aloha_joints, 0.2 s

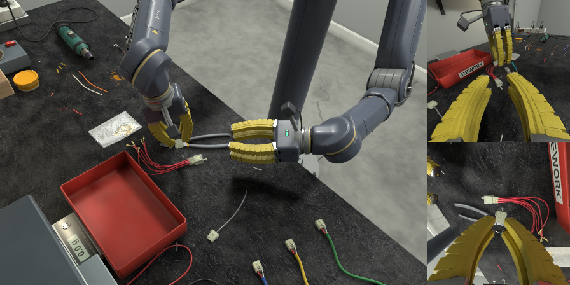R joints 78 16 -75 41 -131 114 -50, 755 -184 64, -17 18 -97, 56 -80 -24, 14. L joints 42 8 -26 69 -109 70 -83, 735 -49 90, 24 -95 -21, -97 -25 3, 33. Camera 1269 90 720, -62 -21 -76, -37 93 4
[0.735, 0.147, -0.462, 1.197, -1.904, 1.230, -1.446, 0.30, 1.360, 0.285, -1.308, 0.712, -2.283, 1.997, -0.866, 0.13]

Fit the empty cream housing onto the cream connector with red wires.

[0.741, 0.131, -0.467, 1.175, -1.906, 1.219, -1.452, 0.29, 1.367, 0.295, -1.328, 0.776, -2.214, 1.939, -1.202, 0.10]
